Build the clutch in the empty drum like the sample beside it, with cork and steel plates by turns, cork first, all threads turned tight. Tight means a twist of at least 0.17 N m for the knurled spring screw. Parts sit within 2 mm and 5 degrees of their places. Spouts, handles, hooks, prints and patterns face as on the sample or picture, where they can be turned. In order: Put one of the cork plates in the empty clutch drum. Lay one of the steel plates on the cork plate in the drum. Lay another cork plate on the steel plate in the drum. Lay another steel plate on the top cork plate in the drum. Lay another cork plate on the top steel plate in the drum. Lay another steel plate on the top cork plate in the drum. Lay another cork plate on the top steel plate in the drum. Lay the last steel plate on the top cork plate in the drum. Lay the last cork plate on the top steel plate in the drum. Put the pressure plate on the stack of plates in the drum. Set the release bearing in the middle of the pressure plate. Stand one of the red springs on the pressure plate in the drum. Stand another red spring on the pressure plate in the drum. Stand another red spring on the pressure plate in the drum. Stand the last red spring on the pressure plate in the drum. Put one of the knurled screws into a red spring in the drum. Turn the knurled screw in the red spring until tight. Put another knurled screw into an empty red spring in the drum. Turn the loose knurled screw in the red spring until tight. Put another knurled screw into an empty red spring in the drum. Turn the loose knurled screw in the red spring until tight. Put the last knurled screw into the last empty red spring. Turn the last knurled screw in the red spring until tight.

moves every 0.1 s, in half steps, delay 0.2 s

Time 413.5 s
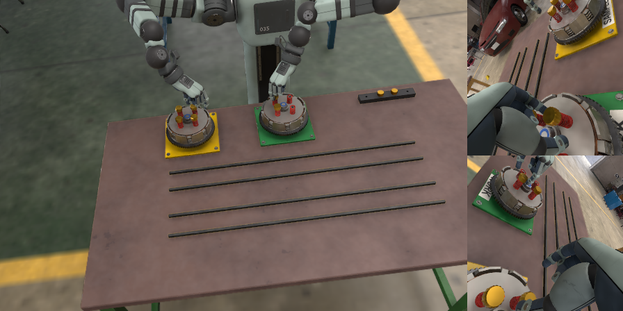C551 R453722485500600500591500458035t512506605i512572606m505536562r491534555e402666556 L519731502500600500566500575023t513482604i511431605m505463562r492466555e600665525

L551500520i502513500
L549500484i500514499
L528502453i499510499
L498502458i499500500
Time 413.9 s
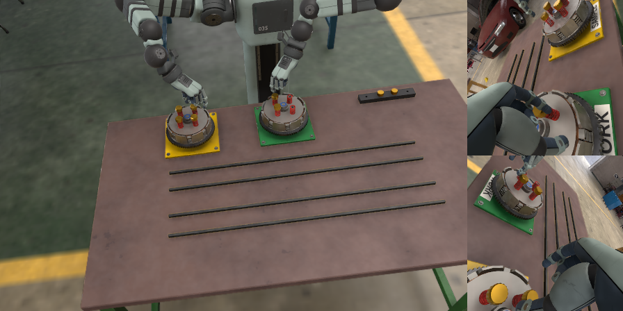C551 R453722486500600500591500458035t512506605i512572606m505536562r491534555e402666556 L524731507500600500567500574018t513483604i514441605m505463562r492466555e606665528

L477500479i499496500
L457498516
L448498540i499497500e445492480
L441498519e443496480
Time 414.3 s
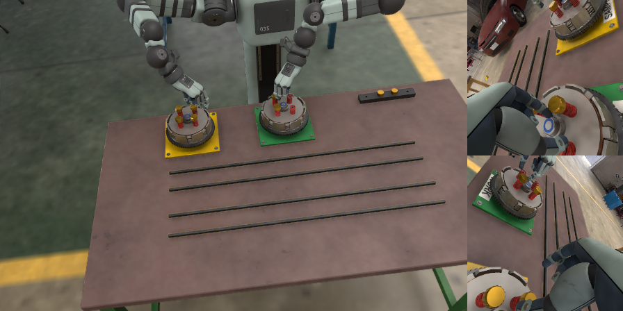C551 R453722485500600500591500458035t512506605i512572606m505536562r491534555e402666556 L522732500500600500566499575018t513482604i513441605m505463562r492466555e604666526

L455498478i502507500e457506482
L498498450
L542502452i500501500
L563500489
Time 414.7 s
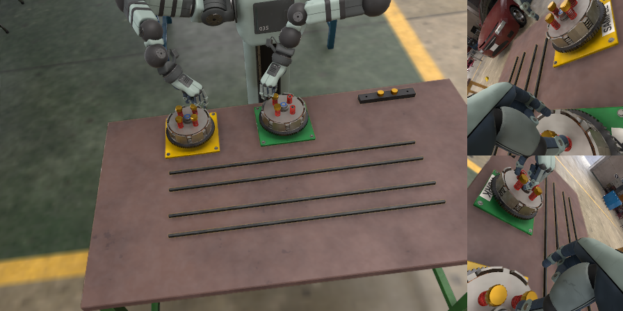C551 R452722486500600500591500458035t512506605i512572606m505536562r491534555e402666556 L512732499500600501567499575021t516484604i513438605m505463562r492466555e594666522

L557500526t490494500
L508500554t496496500
L462498552t499499500
L439498517e443498480
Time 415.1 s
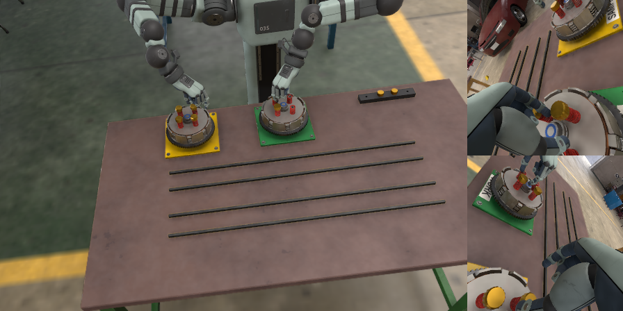C551 R453722485500600500591500458035t512506605i512572606m505536562r491534555e402666556 L522732500500600500566500575020t513483604i513439605m505463562r492466555e602667525

L449498478i502509500
L496498452
L544500452i500501500
L565500489
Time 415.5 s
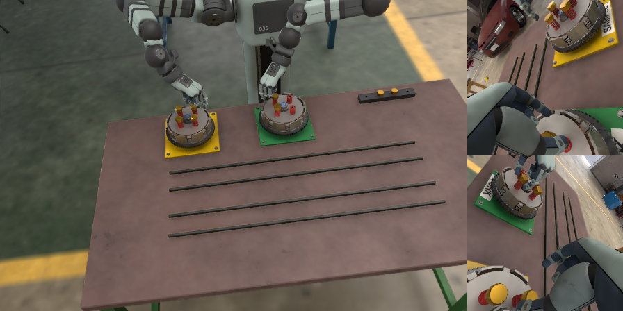C551 R452722486500600500591499458035t512506605i512572606m505536562r491534555e402666556 L511732500500600500567500575019t513483604i513439605m505463562r492466555e593665522

L557500524
L506500552t496497500
L460498552t499499500
L439498519e445496480
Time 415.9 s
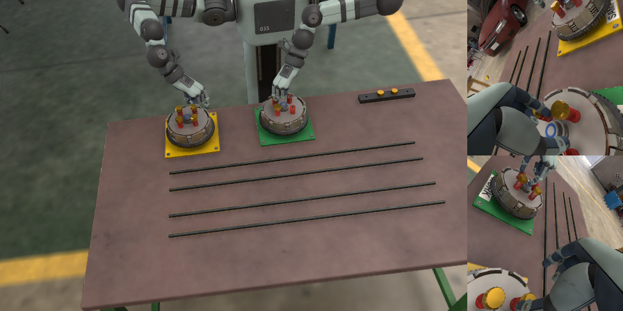C551 R453722485500600500591500458035t512506605i512572606m505536562r491534555e402666556 L521732501500600500566500575020t513483605i512437606m505463562r492466555e602665525

L449498480e455510480
L496498450e500518492
L538500452
L541502488
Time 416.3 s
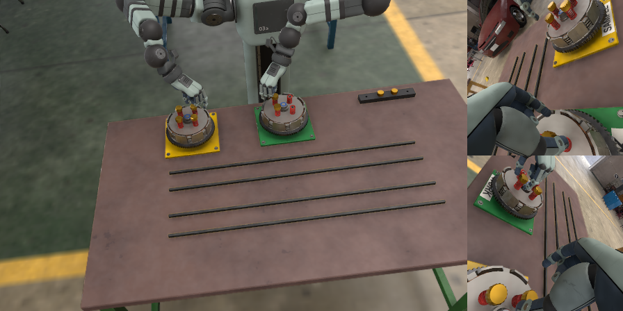C551 R452722486500600500591499458035t512506605i512572606m505536562r491534555e402666556 L511732500500600500567500575020t512483605i513438605m505463562r492466555e593665522

L523506519t487497500
L505504524t489496499
hold
Lt500500499
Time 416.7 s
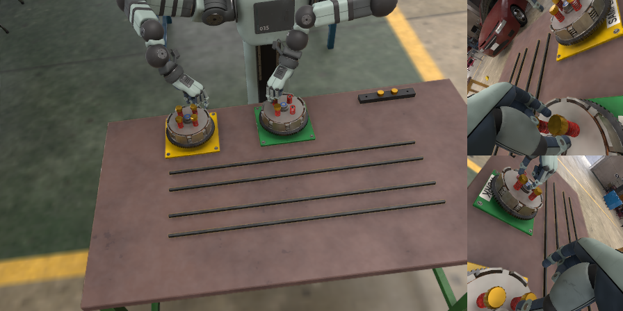C551 R453722485500600500591500458035t512506605i512572606m505536562r491534555e402666556 L517732499500600500566500575020t513483605i513439605m505463562r492466555e598666523

Lt501501500
hold
hold
Lt501497501i500504500
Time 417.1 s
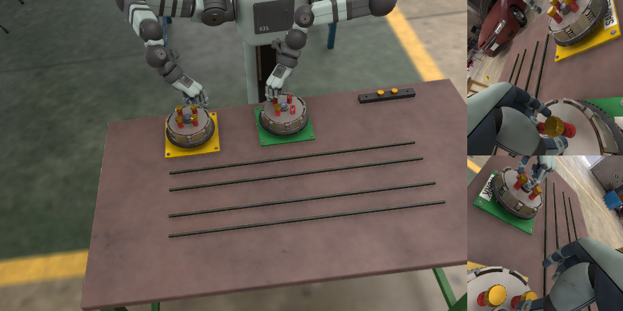C551 R452722486500600500591500458035t512506605i512572606m505536562r491534555e402666556 L516732500500600500566500575019t512483604i513439605m505463562r492466555e598666523

Lt501496500i500506500
Lt500495500
Lt500495500i500506500
Lt500496500i500506500
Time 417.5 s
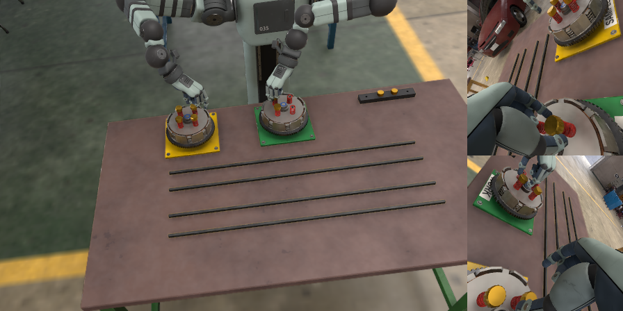C551 R453722486500600500591500458035t512506605i512572606m505536562r491534555e402666556 L516732499500600500566500575015t513480604i513443606m505463562r492466555e598666523

Lt500499500i500502500
Lt501488497i502513496m500500499r500500499
Lt502477492i504523490m500500497r500500497
L502500504t504470487i506529485
Lm500500497r500500498
Lt504470487i506529486m500500497r500500498
Lr500500498
Li506530485m500500497r500500498
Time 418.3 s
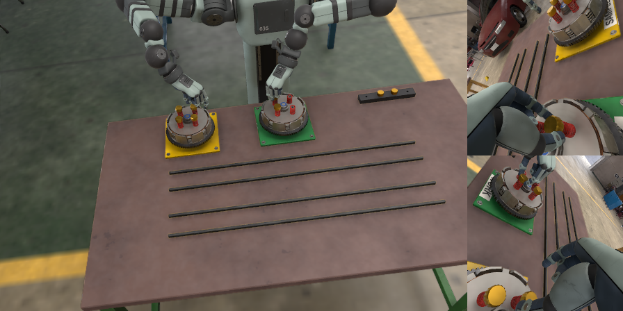C551 R453722485500600500591500458035t512506605i512572606m505536562r491534555e402666556 L516733500500600500566500575009t512476604i513447605m505463559r492466553e598666523

hold
Lm500500498r500500498
L502498502500508500500m500500498
L502498502500520500500
L502498502500528500500m500499498r500499498
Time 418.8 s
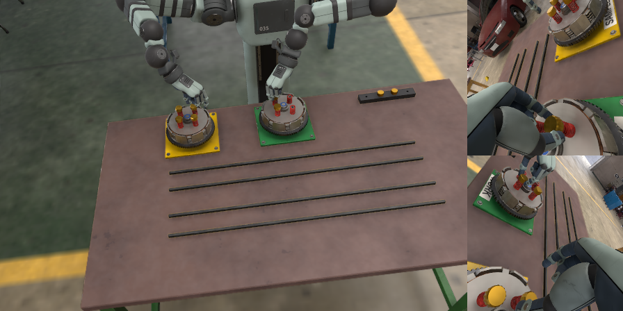C551 R453722486500600500591500458035t512506605i512572606m505536562r491534555e402666556 L516732500500600500567500575009t512476604i513447605m506463555r492466550e598666523

L502498502500532502500
L502498502500532502500
L502498502500532500500e514524499
L500498502500532500500r500499500
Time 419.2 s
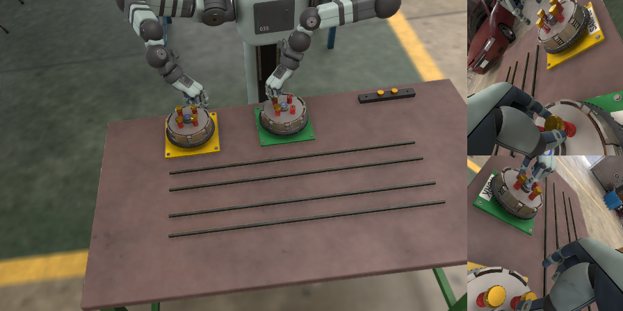C551 R453722485500600500591500458035t512506605i512572606m505536562r491534555e402666556 L517732499500600500581500559009t515476604i513447605m506462553r492465547e603669524

L500498502500532500500
L500498502500532500500t497471487
L500498502500532500500
L500498502500532500500
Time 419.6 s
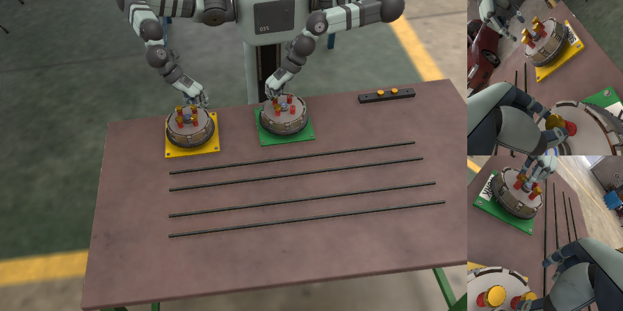C551 R453722485500600500591500458035t512506605i512572606m505536562r491534555e402666556 L517732499500600500591500541009t518476604i513447605m506462553r492464547e605672524

L500498500500532502500
L500498500500532502500t495471487
L500498500500532500500
L500498500500526500500
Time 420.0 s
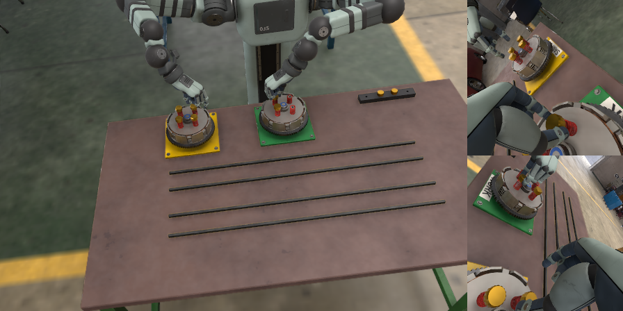C551 R453722486500600500591500458035t512506605i512572606m505536562r491534555e402666556 L516732499500600500599500515009t520476604i513447605m506462553r492464547e604673524

Lt492471487
hold
Lt490471487
hold
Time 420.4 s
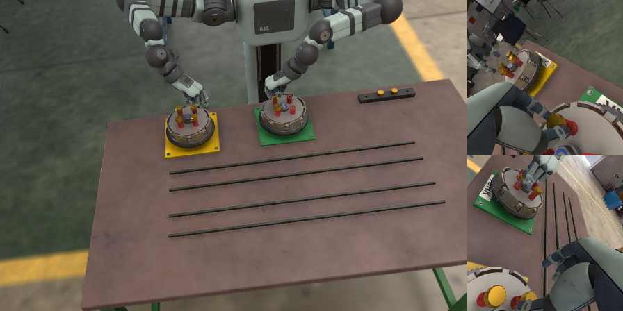C551 R453722486500600500591500458035t512506605i512572606m505536562r491534555e402666556 L516732499500600500600500501008t521476604i513448605m506462553r492464547e603673523

L502498502500492500500t496485495i503516494
L502498502500478500500t501500500i500501500
L502498502500468500500t500501500i500499500
L502498502500464500500e502506500
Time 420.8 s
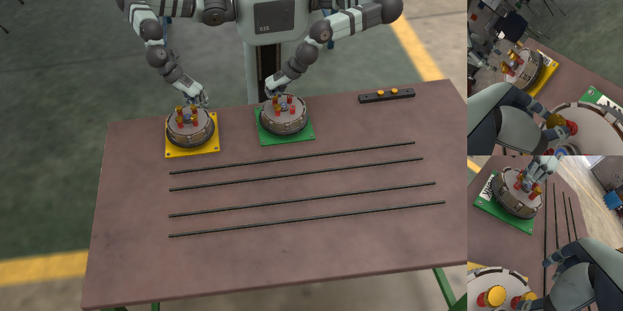C551 R453722486500600500591500458035t512506605i512572606m505536562r491534555e402666556 L516732499500600500600500505009t521476604i513447605m506462553r492464547e603673523

L502496502500462500500t499500500i500499500
L502490502500462500500
L504478502500472500500t500503500i500495500
L506462504500486500500t496505500i500493500m500500502r500501504
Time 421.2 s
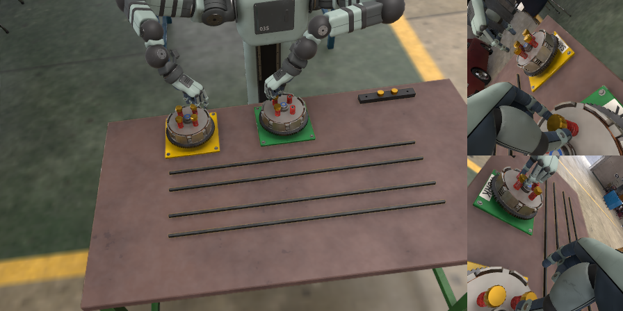C551 R453722486500600500591500458035t512506605i512572606m505536562r491534555e402666556 L516732498500600500595500532013t520479605i513445606m506462553r492464547e605673524

L528458509500492500500t494504500m500502506
L563470517500492500500t495502500i500497500m500501507r500501505
L591482520500490500500t497500500m500501506r500501504
L603492522500490500500t498499500m500500504r500501504e582514558
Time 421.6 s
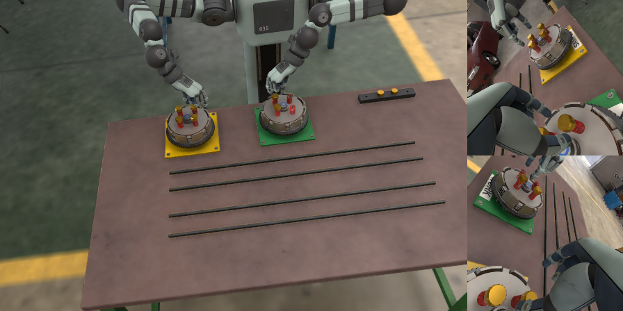C551 R452722486500600500591500458035t512506605i512572606m505536562r491534555e402666556 L520725500500600500590500543020t516483605i513439606m506464557r492465551e607668527

L607498525500488500500e585524566
L605502525500488500500e577526571
L603504524500488500500e573526579
L605508525500488498500e566530585
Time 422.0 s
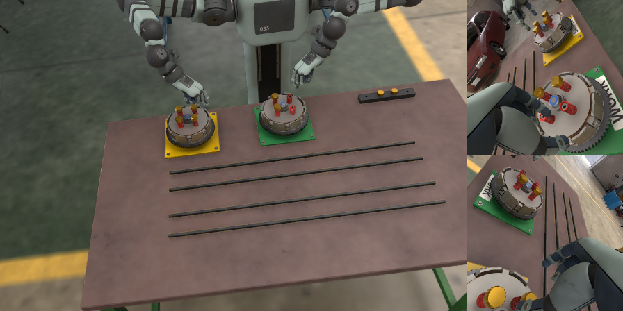C551 R453722486500600500591500458035t512506605i512572606m505536562r491534555e402666556 L543723504499600500586501551019t513483605i513438606m506464562r492466555e625670540

L605508525500488498500e558536587
L605512525502488500500
L605514525502488500500
L603516524500488500500
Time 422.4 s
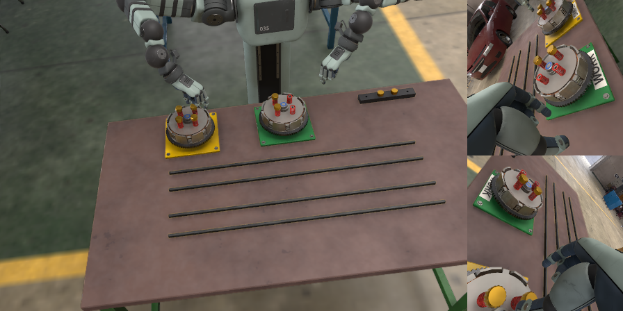C551 R453722486500600500591500458035t512506605i512572606m505536562r491534555e402666556 L565725509500600500581500559019t513483605i513438606m506464562r492466555e639677558

L601520522500488500500
L601524522500488500500
L601530522500488498500
L597534522500488498500
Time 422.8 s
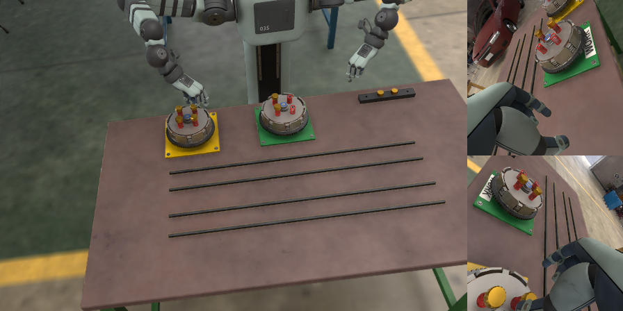C551 R453722486500600500591500458035t512506605i512572606m505536562r491534555e402666556 L588729514499600500575501566019t513483605i513438606m506464562r492466555e647686579

L587540520500490500500
L573546517500492500500
L554546512500494498500
L530542507500496498500
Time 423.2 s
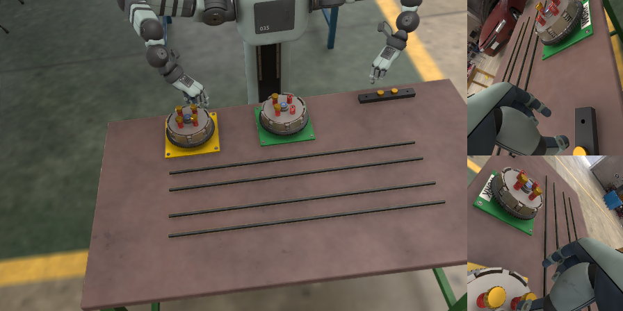C551 R453722486500600500591500458035t512506605i512572606m505536562r491534555e402666556 L608738518499600500570501572019t513483605i513438606m506464562r492466555e647695594

L514530505
L504514504
hold
hold
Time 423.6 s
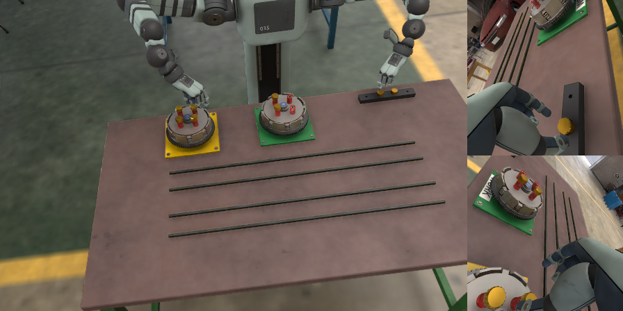C551 R453722486500600500591500458035t512506605i512572606m505536562r491534555e402666556 L615746519500600500568500573019t513483605i513438606m506464562r492466555e646697600

hold
hold
hold
L496498500
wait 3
